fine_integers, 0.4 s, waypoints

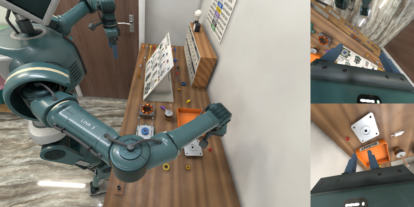R 573 -394 131, 24 22 -95, -78 63 -5, 32. L 317 155 275, 0 0 -100, 0 100 0, 110. Base. Camera 199 -637 687, 31 62 -72, 92 -39 7
57318,-39405,13056,-12264,25441,1398,3188,31688,15475,27548,-24,31405,-14,11000,0,0,0

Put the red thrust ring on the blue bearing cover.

62104,-42673,8477,-6626,26604,1200,3188,31689,15469,27538,-23,31413,-12,11000,2,2,0
